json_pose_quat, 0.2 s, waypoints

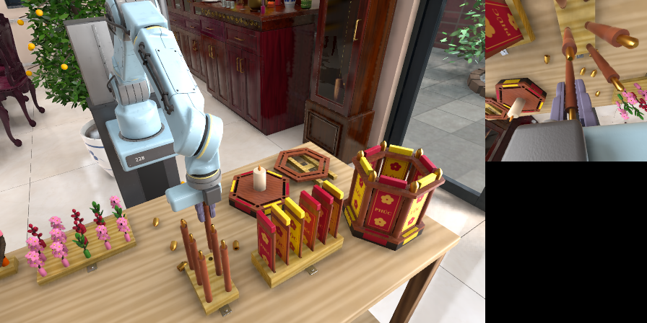R 658 11 167, 0 0 -100, 0 -100 0, 13. Camera 1103 -141 615, -72 39 -57, 50 87 -4
{"arm": {"position": [0.658, 0.011, 0.167], "rotation": [0.000, -1.000, 0.001, 0.000], "gripper": 0.013}}

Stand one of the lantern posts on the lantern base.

{"arm": {"position": [0.636, 0.038, 0.181], "rotation": [0.000, -1.000, 0.000, 0.000], "gripper": 0.000}}
